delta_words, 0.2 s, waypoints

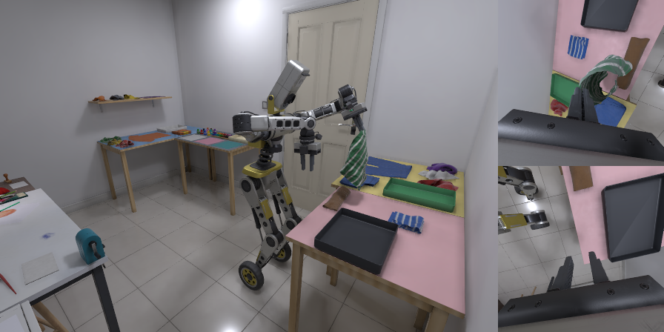R 266 398 1062, 6 100 -5, 78 -8 -62, 30. L 578 255 1247, 38 87 -32, -66 50 56, 2. Base. Camera 1429, -1 34 94, 100 2 0

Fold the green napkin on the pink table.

R right 0 cw 1 L right 0 tipaway 0 close 2 B586500501
